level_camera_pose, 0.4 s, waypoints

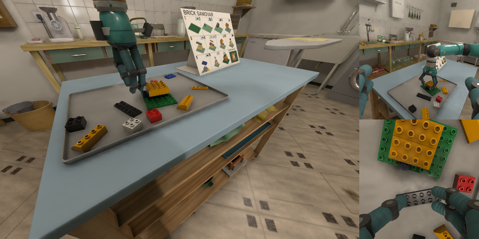R -132 123 319, 0 100 0, 69 0 -72, 34, tips 0 -26 145, 12 25 147, -12 25 147. L -319 -155 -21, 29 7 95, 96 -4 -29, 126, tips 0 75 145, 12 -74 147, -12 -74 147. Base. Head -46 38. Camera 981, 0 61 79, 100 0 0
R467531330500600500569500428034t500500500i500500500m500500500 L420461245529507595596496471126t500500500i500500500m500500500 B500500500 E500500

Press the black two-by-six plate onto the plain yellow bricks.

R463533326501600501577499436084t500475500i500524500m500525500 L420461245529507595596495471126
